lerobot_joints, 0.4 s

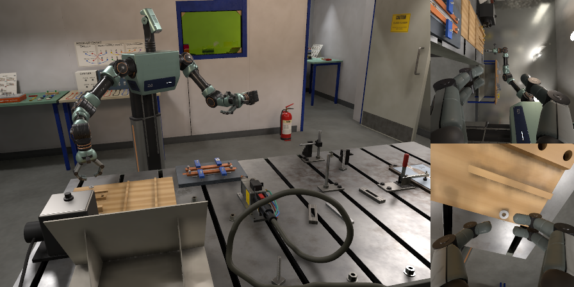R joints 13 54 66 52 -88 82, 433 -621 61, 0 1 -100, -18 -98 -1, 32, tips 0 -25 130, 12 24 131, -12 24 131. L joints 30 19 74 107 -99 100, 547 143 295, -6 -100 -4, -7 -4 100, 64, tips 0 41 146, 12 -40 147, -12 -40 147. Torso joints 774. Base. Camera 1859 -1069 707, -71 62 -34, 67 75 -4
{"right_j1.pos": 12.5, "right_j2.pos": 53.9, "right_j3.pos": 66.4, "right_j4.pos": 52.4, "right_j5.pos": -88.2, "right_j6.pos": 81.6, "right_grip.pos": 26, "right_thumb_x.pos": 0.0, "right_thumb_y.pos": -25.3, "right_thumb_z.pos": 129.8, "right_index_x.pos": 11.5, "right_index_y.pos": 24.4, "right_index_z.pos": 130.7, "right_middle_x.pos": -11.5, "right_middle_y.pos": 24.1, "right_middle_z.pos": 130.9, "left_j1.pos": 30.0, "left_j2.pos": 18.6, "left_j3.pos": 73.8, "left_j4.pos": 106.6, "left_j5.pos": -99.2, "left_j6.pos": 100.2, "left_grip.pos": 51, "left_thumb_x.pos": 0.0, "left_thumb_y.pos": 41.2, "left_thumb_z.pos": 145.7, "left_index_x.pos": 11.5, "left_index_y.pos": -39.9, "left_index_z.pos": 146.6, "left_middle_x.pos": -11.5, "left_middle_y.pos": -39.9, "left_middle_z.pos": 146.6, "t1.pos": 773.6, "forward.pos": 0.0, "left.pos": 0.0, "turn_left.pos": 0.0}

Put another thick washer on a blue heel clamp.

{"right_j1.pos": 12.1, "right_j2.pos": 50.9, "right_j3.pos": 62.7, "right_j4.pos": 49.4, "right_j5.pos": -84.2, "right_j6.pos": 79.6, "right_grip.pos": 26, "right_thumb_x.pos": 0.0, "right_thumb_y.pos": -25.2, "right_thumb_z.pos": 129.8, "right_index_x.pos": 11.5, "right_index_y.pos": 24.5, "right_index_z.pos": 130.7, "right_middle_x.pos": -11.5, "right_middle_y.pos": 23.5, "right_middle_z.pos": 130.8, "left_j1.pos": 29.9, "left_j2.pos": 18.6, "left_j3.pos": 73.8, "left_j4.pos": 106.6, "left_j5.pos": -99.2, "left_j6.pos": 100.2, "left_grip.pos": 51, "left_thumb_x.pos": 0.0, "left_thumb_y.pos": 40.7, "left_thumb_z.pos": 145.3, "left_index_x.pos": 11.5, "left_index_y.pos": -39.7, "left_index_z.pos": 146.8, "left_middle_x.pos": -11.5, "left_middle_y.pos": -39.7, "left_middle_z.pos": 146.8, "t1.pos": 773.6, "forward.pos": 0.1, "left.pos": -0.2, "turn_left.pos": 0.0}
